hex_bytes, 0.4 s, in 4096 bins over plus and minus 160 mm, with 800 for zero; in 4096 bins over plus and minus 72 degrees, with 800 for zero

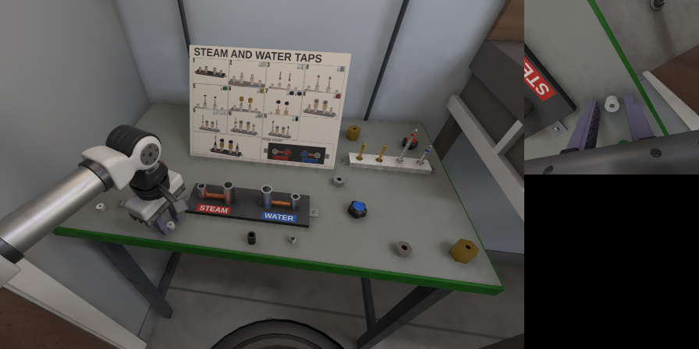R -211 499 330, 0 100 1, -44 0 -90, 31. Base. Head 8 46. Camera 516, 0 72 70, 100 0 0

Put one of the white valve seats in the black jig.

7FE8008048007FF7FDE79800800800800800
